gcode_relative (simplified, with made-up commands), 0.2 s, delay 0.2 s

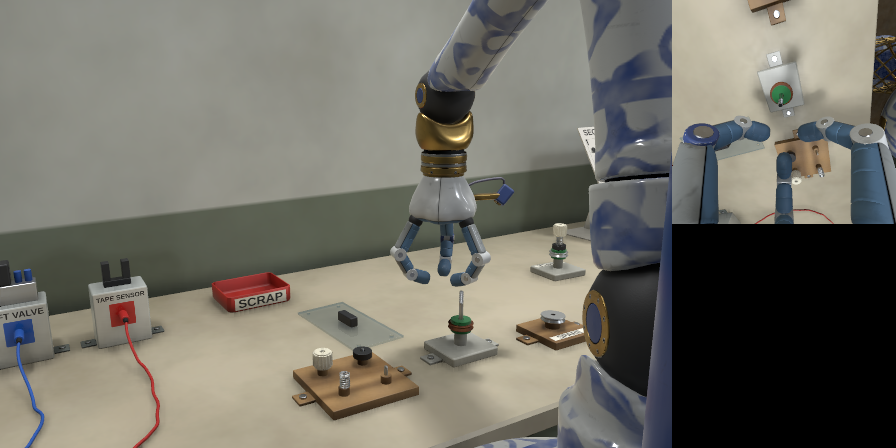R 446 -92 113, 1 0 -100, -72 70 0, 34, tips 0 -25 132, 21 13 132, -21 13 132. Base. Camera -187 387 379, 87 -44 -23, -45 -89 -3

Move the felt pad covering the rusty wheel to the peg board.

G91 G1 X-0.3 Y-2.5 Z-20.5 A0.2 B0.2 C0.2 S34.1
